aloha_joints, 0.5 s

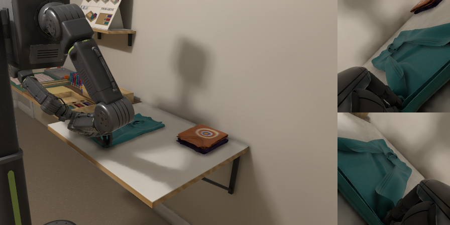R joints 11 41 -90 110 -45 -69 100, 277 -95 802, 26 3 -97, 96 13 26, 0, tips 10 38 103, 18 42 105, 3 44 108, -10 38 103, -23 40 92. L joints 11 39 -90 110 -44 -69 99, 282 85 802, 26 -4 -97, -96 14 -26, 0, tips 11 -41 102, 20 -43 106, 3 -39 105, -11 -38 103, -24 -40 92. Torso joints 862. Base. Camera -352 -1037 1385, 69 63 -35, 69 -72 7
[0.196, 0.687, -1.569, 1.911, -0.766, -1.196, 1.722, 0.00, 0.011, -0.041, 0.102, 0.020, -0.043, 0.106, 0.003, -0.039, 0.105, -0.011, -0.038, 0.103, -0.024, -0.040, 0.092, 0.187, 0.709, -1.576, 1.920, -0.781, -1.205, 1.738, 0.00, 0.010, 0.038, 0.103, 0.018, 0.042, 0.105, 0.003, 0.044, 0.108, -0.010, 0.038, 0.103, -0.023, 0.040, 0.092, 0.862, 0.000, 0.000, 0.000]

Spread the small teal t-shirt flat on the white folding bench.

[0.196, 0.687, -1.569, 1.912, -0.766, -1.196, 1.722, 0.40, 0.013, -0.014, 0.104, 0.018, -0.063, 0.105, 0.003, -0.059, 0.105, -0.011, -0.058, 0.103, -0.024, -0.061, 0.092, 0.188, 0.709, -1.576, 1.919, -0.781, -1.205, 1.738, 0.41, 0.013, 0.015, 0.104, 0.017, 0.064, 0.105, 0.004, 0.062, 0.104, -0.010, 0.058, 0.102, -0.024, 0.062, 0.092, 0.862, 0.000, 0.000, 0.000]
